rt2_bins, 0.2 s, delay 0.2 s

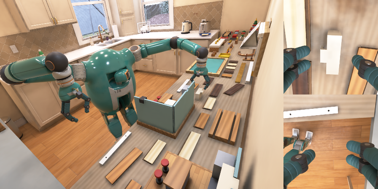R 402 -361 279, 1 0 -100, 25 -97 0, 45, tips 0 -32 145, 12 31 147, -12 31 146. L 502 412 111, 0 0 -100, -96 -28 0, 61, tips 0 40 146, 12 -38 147, -12 -38 147. Base. Camera 994 -436 639, -71 49 -51, 63 77 -13

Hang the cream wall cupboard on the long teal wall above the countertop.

0 128 128 128 128 128 128 163 128 128 128 128 128 128 128 128 128 126 134 108 128 128 128 133 128 127 128 128 130 128 128 129 128 128 128 128
